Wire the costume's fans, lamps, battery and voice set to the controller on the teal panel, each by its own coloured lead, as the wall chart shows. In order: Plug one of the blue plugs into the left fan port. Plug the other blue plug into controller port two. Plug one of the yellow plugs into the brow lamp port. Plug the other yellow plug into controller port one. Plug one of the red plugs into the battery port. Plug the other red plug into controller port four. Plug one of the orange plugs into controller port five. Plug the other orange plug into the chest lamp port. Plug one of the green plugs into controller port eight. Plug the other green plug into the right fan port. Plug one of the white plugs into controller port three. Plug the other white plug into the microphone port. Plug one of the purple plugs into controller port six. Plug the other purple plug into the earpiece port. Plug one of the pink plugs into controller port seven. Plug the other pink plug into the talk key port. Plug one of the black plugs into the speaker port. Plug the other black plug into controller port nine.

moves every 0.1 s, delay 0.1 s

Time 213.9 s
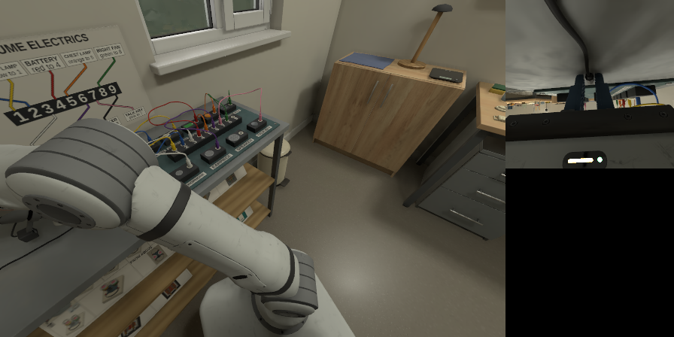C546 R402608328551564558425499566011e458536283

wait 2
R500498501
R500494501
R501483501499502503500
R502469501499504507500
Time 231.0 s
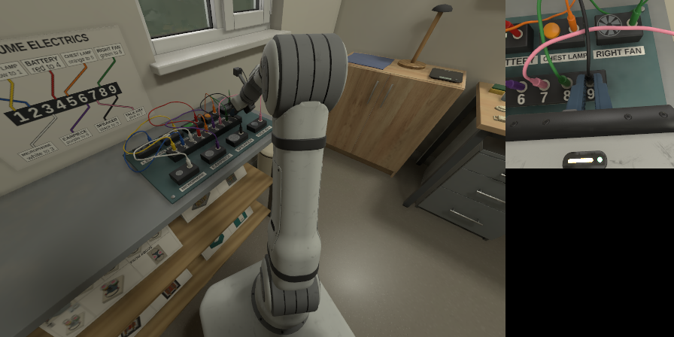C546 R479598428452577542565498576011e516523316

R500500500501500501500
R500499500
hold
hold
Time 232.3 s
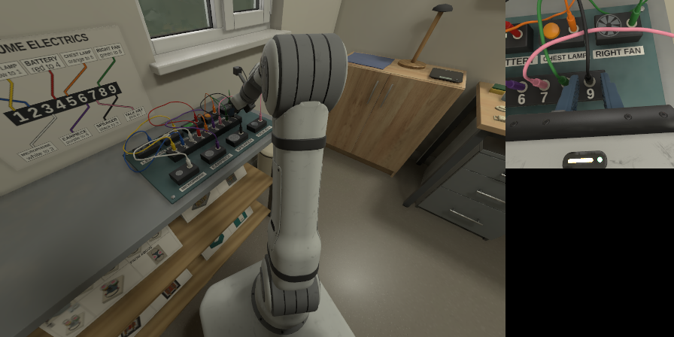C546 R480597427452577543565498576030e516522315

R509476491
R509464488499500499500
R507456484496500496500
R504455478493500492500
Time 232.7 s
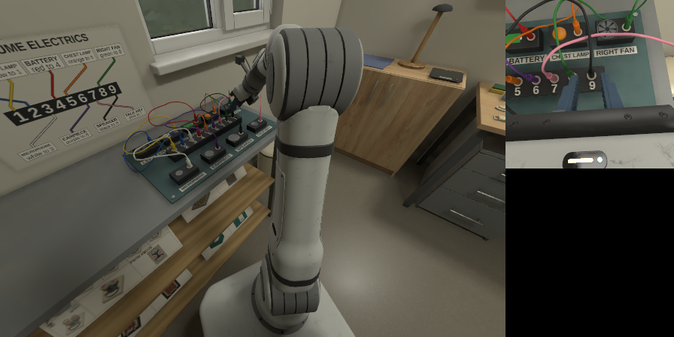C546 R483583422454579541565499576030e518519307

R502459468491500489500
R499468457488500487500
R499478447487500485500
R499489442487499485500
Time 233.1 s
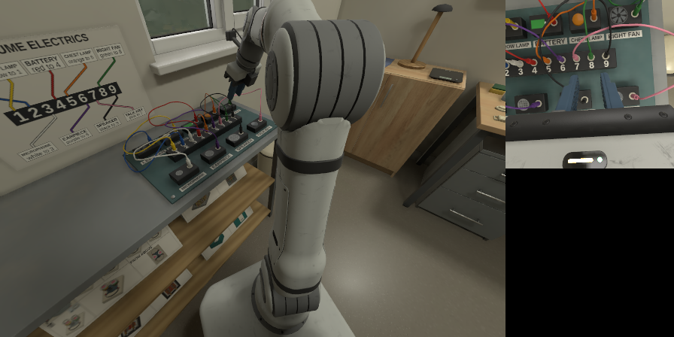C546 R484569405469591528565499576030e517517297

R500497442489499487500
R500502452492500491500
R499503467495500495500
R499503483
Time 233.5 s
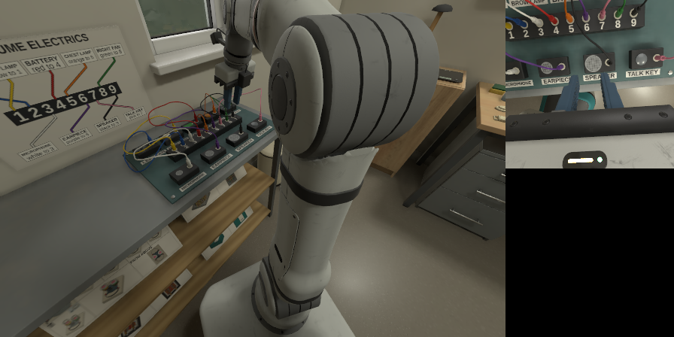C546 R483568386482597518565498576030e518515286

R500502494
hold
hold
hold
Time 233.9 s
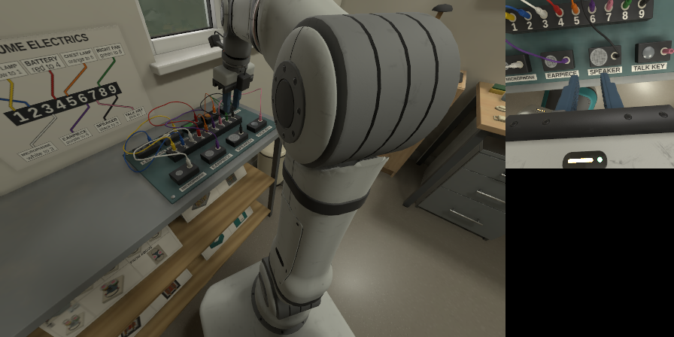C546 R484569384483597517565498576030e518515285

hold
hold
hold
hold
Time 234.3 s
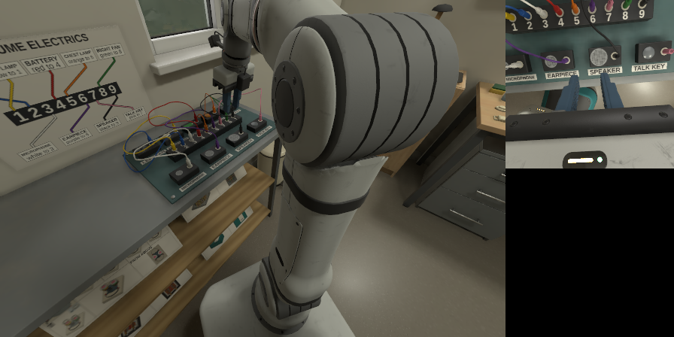C546 R483569384483597517565499576030e518515285

hold
hold
hold
hold
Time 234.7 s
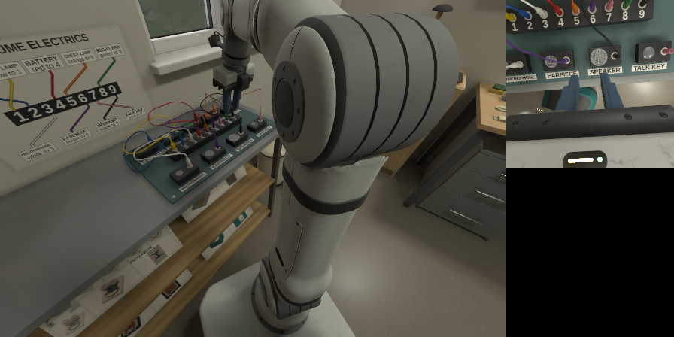C546 R483569384483597517565499576030e518515285

done
